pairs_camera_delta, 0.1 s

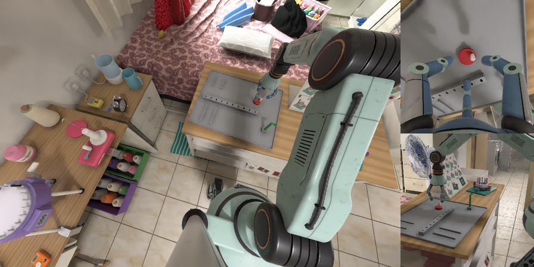R 348 -221 762, -1 37 93, 19 91 -36, 62, tips 0 -39 147, 34 20 147, -34 19 146. Base. Camera 704, 0 -36 -93

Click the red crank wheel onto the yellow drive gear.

position x=+0 y=+0 z=+1 rotation rx=+0.3 ry=+0.1 rz=+0.0 thumb thumb_x=+0 thumb_y=+0 thumb_z=+0 index index_x=+0 index_y=+0 index_z=+0 middle middle_x=+0 middle_y=+0 middle_z=+0 | base forward=+0 left=+0 turn_left=+0.0
